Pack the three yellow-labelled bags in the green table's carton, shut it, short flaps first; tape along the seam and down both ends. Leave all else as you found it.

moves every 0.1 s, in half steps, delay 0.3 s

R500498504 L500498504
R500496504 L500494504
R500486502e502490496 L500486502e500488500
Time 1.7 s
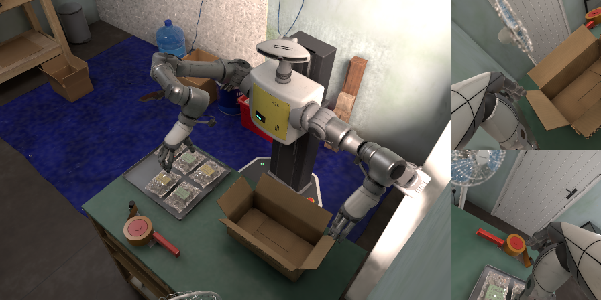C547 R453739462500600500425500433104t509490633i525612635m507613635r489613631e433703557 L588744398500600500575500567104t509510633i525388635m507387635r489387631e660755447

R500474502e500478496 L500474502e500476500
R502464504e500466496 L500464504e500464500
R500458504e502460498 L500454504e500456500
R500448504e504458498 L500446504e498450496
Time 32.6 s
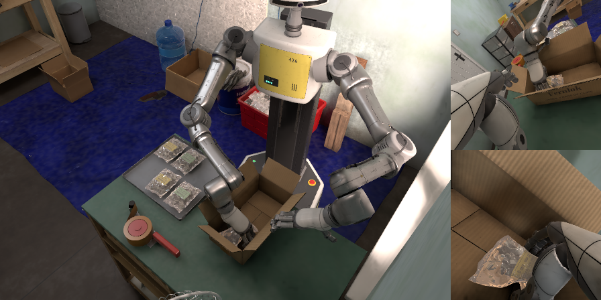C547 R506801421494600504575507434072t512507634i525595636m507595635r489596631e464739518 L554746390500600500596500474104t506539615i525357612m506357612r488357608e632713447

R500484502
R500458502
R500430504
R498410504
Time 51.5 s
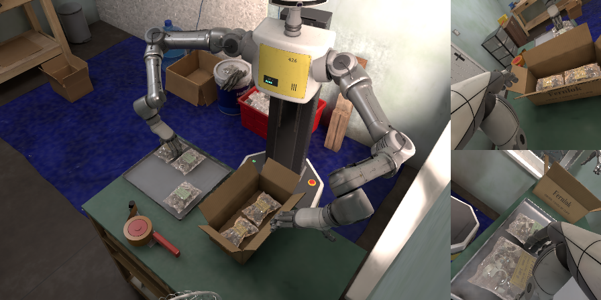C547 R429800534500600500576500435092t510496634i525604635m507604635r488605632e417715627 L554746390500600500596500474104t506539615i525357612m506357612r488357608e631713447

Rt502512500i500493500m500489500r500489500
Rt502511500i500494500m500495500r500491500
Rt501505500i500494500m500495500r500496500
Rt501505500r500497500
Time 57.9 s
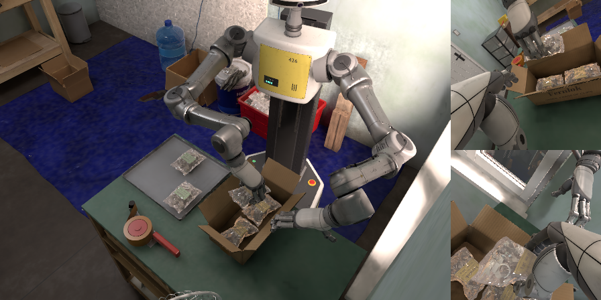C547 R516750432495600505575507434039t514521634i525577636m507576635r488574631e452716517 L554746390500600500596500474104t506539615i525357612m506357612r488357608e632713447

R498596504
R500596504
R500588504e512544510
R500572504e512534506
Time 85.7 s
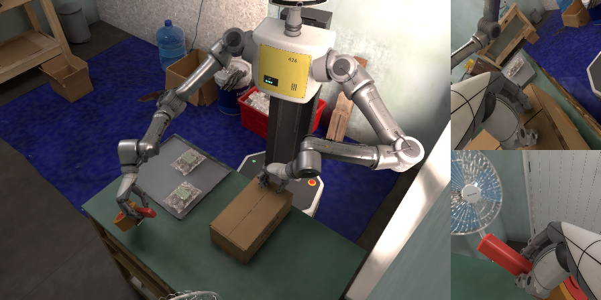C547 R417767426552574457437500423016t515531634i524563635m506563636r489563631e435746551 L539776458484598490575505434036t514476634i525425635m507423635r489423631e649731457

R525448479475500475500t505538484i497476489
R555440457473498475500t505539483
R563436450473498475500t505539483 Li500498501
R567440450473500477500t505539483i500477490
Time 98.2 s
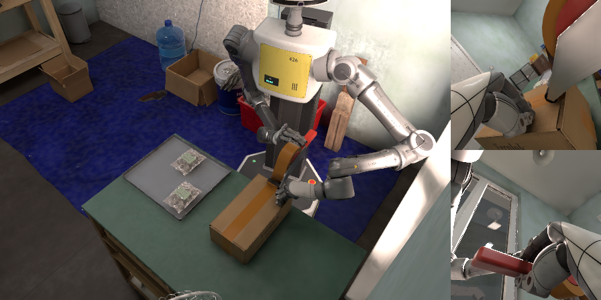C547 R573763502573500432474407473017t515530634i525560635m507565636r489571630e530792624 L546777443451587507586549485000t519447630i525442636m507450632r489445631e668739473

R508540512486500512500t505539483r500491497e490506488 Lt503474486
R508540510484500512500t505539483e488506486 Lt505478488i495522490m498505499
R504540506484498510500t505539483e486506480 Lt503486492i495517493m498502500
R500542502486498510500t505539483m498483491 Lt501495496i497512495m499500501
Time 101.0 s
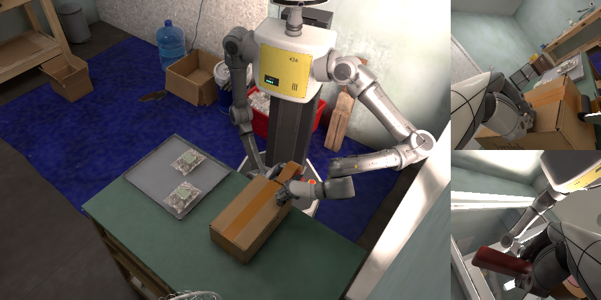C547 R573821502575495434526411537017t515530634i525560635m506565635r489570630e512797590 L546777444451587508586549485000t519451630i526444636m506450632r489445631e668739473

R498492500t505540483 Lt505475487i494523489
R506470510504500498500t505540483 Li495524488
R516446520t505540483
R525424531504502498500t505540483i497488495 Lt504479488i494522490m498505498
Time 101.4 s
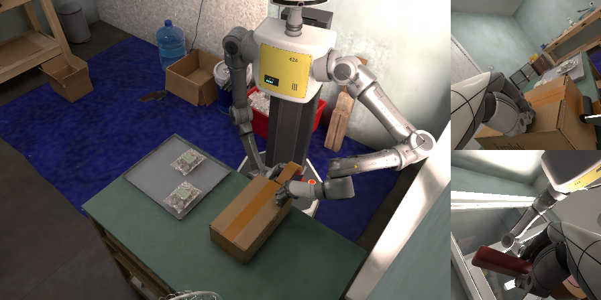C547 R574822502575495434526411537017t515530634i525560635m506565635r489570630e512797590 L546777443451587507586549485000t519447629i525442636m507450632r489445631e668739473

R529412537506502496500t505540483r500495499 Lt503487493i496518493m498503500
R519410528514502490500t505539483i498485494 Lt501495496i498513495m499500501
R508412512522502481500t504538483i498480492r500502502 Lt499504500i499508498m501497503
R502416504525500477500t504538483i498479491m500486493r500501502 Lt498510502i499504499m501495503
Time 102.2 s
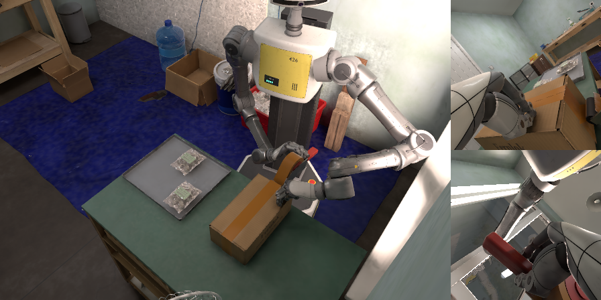C547 R580792509574499433514402516016t515531634i525564636m506562634r489565630e516796614 L546777444451587508586549485000t519451630i527443637m506450632r489445631e668739473

R490426490525500477500t503538483r500498500 Lt506473486i494522489m500506498
R482428480525502477500t503538483i498479491m500487493r500498500 Lt506473486
R475430475525502477500t503538483r500498500 Li494522489
R473430471525502477500t503538483r500498500 Li494524488
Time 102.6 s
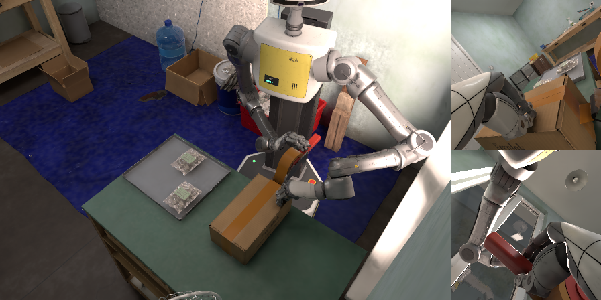C547 R579776508574501433496400494016t515531634i524565636m505562634r489563630e522794623 L546777444451587507586549485000t519449630i527444636m506450632r489445631e668739473

R471432467525502477500t503538483r500498499 Lt505476486
R465432461525500477500t503538483r500497499
R459434453524500479500t503538483 Lt502475487
R459442451522502483500t502538483m501487494r500498500 Lt504483491i495520491m499504499
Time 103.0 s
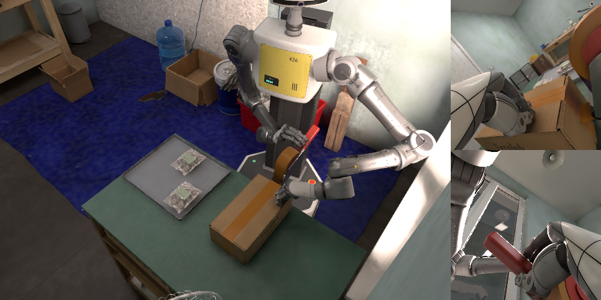C547 R573759501574502432476408471016t515531634i524565636m505562634r489561630e525794623 L546777443451587507586549485000t519446629i526442636m507451632r489445631e668739473

R461452455518502486500t502538483 Lt502491495i496515494m499501500
R467462463510500492500t502538483m500487494 Lt500499498i499512496m500499501
R473472469504500498500t502538483m499488494r500497499 Lt499507501i504507499m500496503
R482482480t502538483i498478491 Lt498509502i500504499
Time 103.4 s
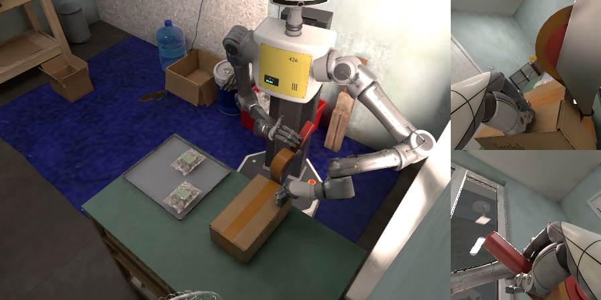C547 R565749492574504433464418456016t515531634i524565636m507562634r489560630e520796616 L546777444451587507586549485000t519446630i521439637m506451632r489445631e668739473

Rt502538483 Lm500496503
Rt502538483i499476490 Li499502499
Rt502538483 Lt502492497i497510496m500499501
Rt502538483 Lt504479490i495518492m500504499
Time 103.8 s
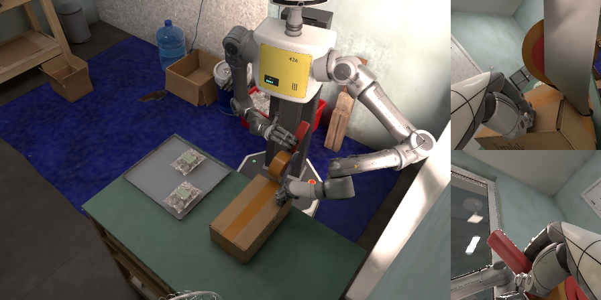C547 R561744486575504434461421452016t515532634i522566636m507562634r489559630e514797607 L546777444451587507586549485000t519451630i526443637m506450632r489445631e668739473

R498500500490500508500t502539483 Lt506472485i494522489m500506497
R496500498484500512500t502539483m499489495 Li494522489
R496500496484500512500t502539483i495478491m499490495r500498500 Lt505476486
R496500498486500512500t502539483 Lt505476487
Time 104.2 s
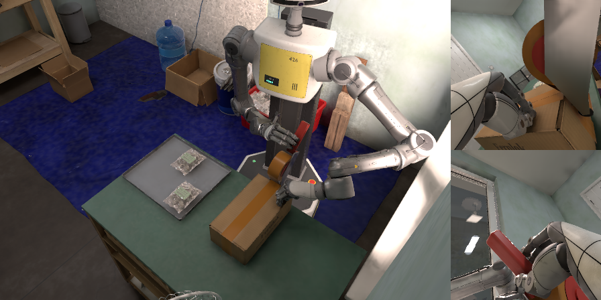C547 R561744486575504434462421452017t515530634i527566636m507561634r489558630e514797607 L546777444451587507586549485000t519447629i527443636m506450632r489445631e668739473

R496500498t502539483 Li494524489
Rt502539483i495476490r500498500 Li494525488
R498500500492500506500t502539483 Lt505477486i494524488m499505498
R498498500t502539483i497474489r500498499 Lt503485491i495519492m499503499
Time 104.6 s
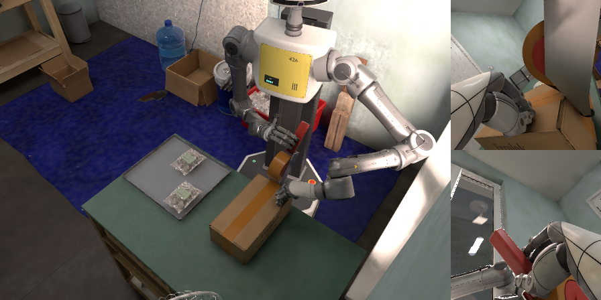C547 R560744486575504434466417457018t515530634i526567637m507561634r489556630e512797606 L546777443451587507586549485000t520446630i526441637m507450632r489445631e668739473

Rt502539483r500497499 Lt502493495i496514495m499501501
R500498502500500500500t502539483r500498499 L500498502500500500500t500502499i497508498m500498502
R498498502t503542482i491476490m499494497 Lt498510502i497502500m501496503
Rt503543483m499495498r500499500 Lt498509502
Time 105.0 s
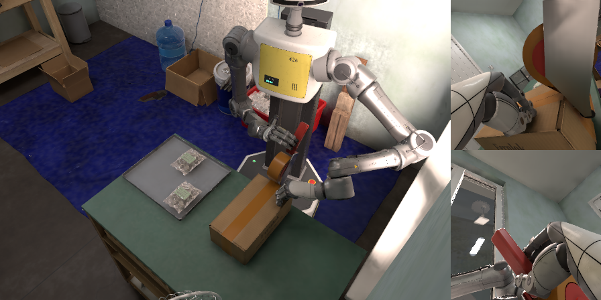C547 R560744486575504433467416458018t515529634i528567637m507560634r489555629e512798605 L546777444451587508586549485000t520445629i529443636m506451631r489445631e668739473

Rt504543483i490477491 Li499502499
R500496504494500504500t503541483i496475490m500493497
Rt503541483i498473489r500498499
Rt503540483r500497499 Lt501494498i498506498m500498501
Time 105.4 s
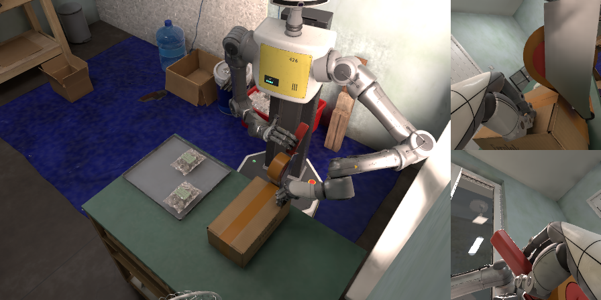C547 R560744486574504433466417457019t515529634i524567636m506560634r489554629e512798606 L546777444451587508586549485000t519452630i527443637m506451632r489445631e668739473

Rt503540483 Lt504480492i496514494m499503499
R498498502496500502500t503540483r500495498 L500504502t506471485i494520490m499506497
R496498502492500506500t503540483 L500510502500500498500t506472485
R498494508494498502500t503540483m500493497r501496498 L500512500t506473485i493520489
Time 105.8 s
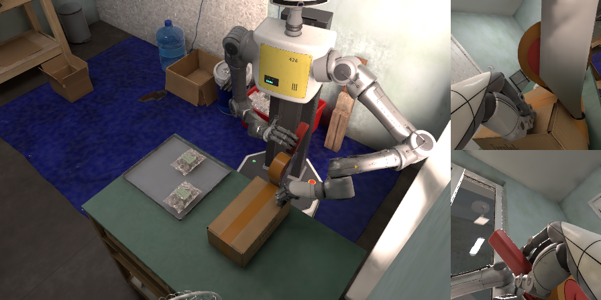C547 R560744486574504433467416458018t515529634i529566637m507561634r488555630e512798605 L546777444451587508586549485000t518452630i526445636m506450633r489445631e668739473

R504484516502498494500t504541483r501497499 Lt505475486
R513470526510498486500t504541483 Lt505476487i494524488
R521460531514496480500t504541483m499494497r500495498
R517446524514496482500t504541483i492474488 Lt502476487i494526487
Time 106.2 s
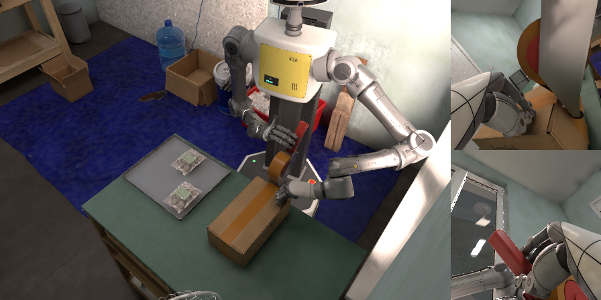C547 R560743487575502434466416458018t515529634i529565636m507561634r489555630e513797606 L545777444452587508586549485000t520445629i526441637m505452631r489445631e668739473

R508428508510498488500t504541483 Lt503485491i495521491m501502499
R502428498506500492500t504541483r500496498 Lt502493495i497516494m501500500
R500442496504500496500t504541483 Lt500501499i497511497m501498502
R500462498502500498500t504541483 Lt498510502i496503499m501497503
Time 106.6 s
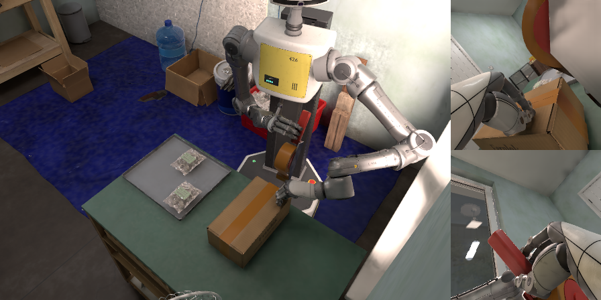C547 R564733492576499435457425450018t515529634i527566636m507561634r489555631e517797608 L546777444451587507586549485000t520444629i526440637m505451632r489445631e668739473

Rt504541483 L500510502t498510502i497503499m501497503
R498494502t504541483m500494498r500496498 Li498502499
Rt504541483 Lt500498500i498506498m500499502
Rt504541483 Lt503484494i496514494m500503500
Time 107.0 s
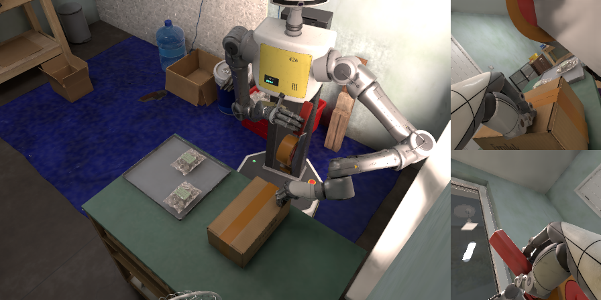C547 R564723491576499435454429447018t515529634i526566636m506560634r489555630e517797599 L546777443452587507586549485000t519450630i527443636m506450632r489445631e668739473

Rt504541483m500495498r500495498 Lt506472486i494521489m499506498
Rt504541483 Lt506472485
R498500500t505541483i495473488
Rt505541483r501496498 Lt505476486i494524488
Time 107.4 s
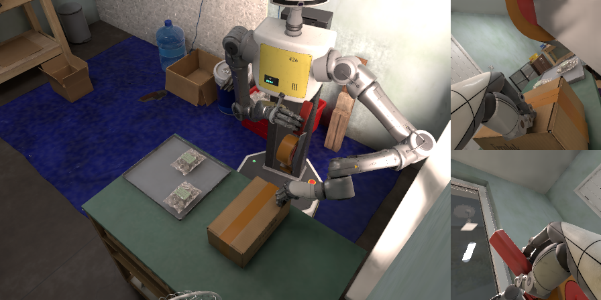C547 R564723491576499435454429447018t515529634i526566636m507561635r489555630e517797599 L546777443452587507586549485000t519450630i527445636m506450632r489445631e668739473

R498498500500500500500t505540483 Lt505477487m501505498
Rt504540483i498473488r500497498 Lt502476487
Rt504540483 Lt502476487i494526487
R498492500t504540483r500496498 L502506502t502476486
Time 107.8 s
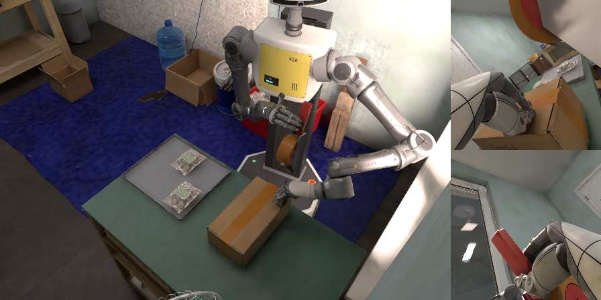C547 R564723490576499435454429447018t515529634i523566636m507561635r489554630e517797599 L546777444452587507586549485000t520445629i526441637m505451631r489445631e668739473

R488472486500502496500t504540483r500494497e491500464 L502484504t503485491i495522491m499503499
R473456469504502492500t504540483e478498433 L502460498502498496500t502491494i496517493m499500500r500497501
R457454449508502488500t504541483e454494409 L505448470500496492500t496519505i501490502m501475506r499473503
R442460435510502488500t504541483e444488401 L511452444500492486500t489567502i503456500m502440502r500438495
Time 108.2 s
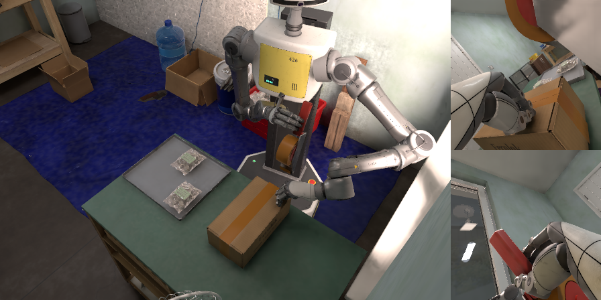C547 R563722490576499435453430446018t515529634i525566636m507561635r489555630e517797598 L546777443452587508586549485000t520444630i526440637m507451632r489445631e668739473

R436470424512502490500t504540483m499495498r501494497e446482407 L516460426498490482500t486590488i503426486m501413484r500421477
R438480420516502494500t504540483e448478413 L520466419498490480500t490575479i502429475m499432476r501443477
R440488415518504496500t504540483e448472417 L522470417497490478500t496539479i497457475m498464479
R444494413518506500500t505540483e446468421 L520470417497490478500t498517488i496483486m499488490r500490492
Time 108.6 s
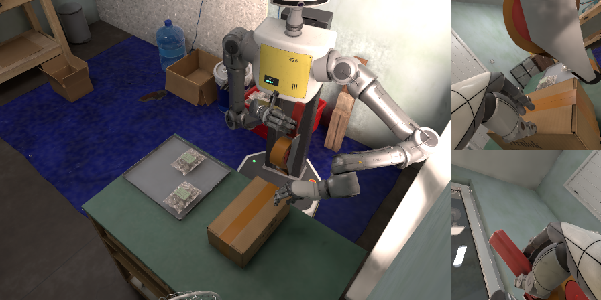C547 R551713474575497434446439441018t515529634i526566636m507561635r488554630e505795576 L549766432460592505591540490089t510502635i529399638m508395634r488387628e667729467

R446496411518506502500t505540483e446462423 L518470422498490480500
R446498409520506502500t505540483e436454424 L516474430498490482500i498499499
R446498409520506502500t505540483e434448428 L513478446498492484500i499500499
R446498409520506504500t505540483 L509484462498494488500t500501499
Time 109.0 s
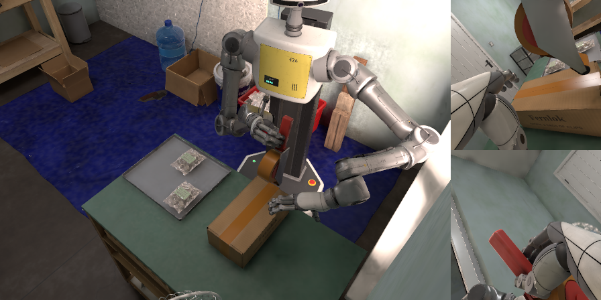C547 R539712455574504433444449434018t515529634i526565636m507561635r489555630e492788559 L554761413475597502597525496104t506538617i526357613m506358613r489358609e661721460

R448498411520506504500t505540483 L504490482i500501499
R448496411520506504500t505540483r500493496
R446496409520506504500t505540484e454434439
R444498409520504504500t505540484e455430441
